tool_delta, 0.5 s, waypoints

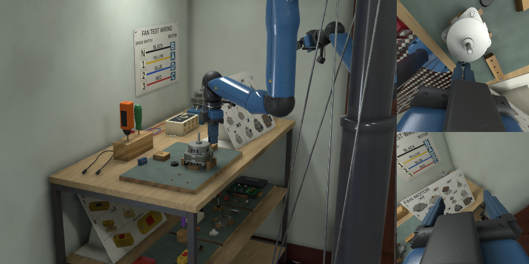R 424 309 2237, -43 42 80, 88 0 47, 94. L 55 600 1899, 1 100 1, -34 -1 94, 8. Base. Camera 713, 0 29 96, 100 0 0

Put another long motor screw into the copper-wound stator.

R500500500 L500500513500500500492 B500500500
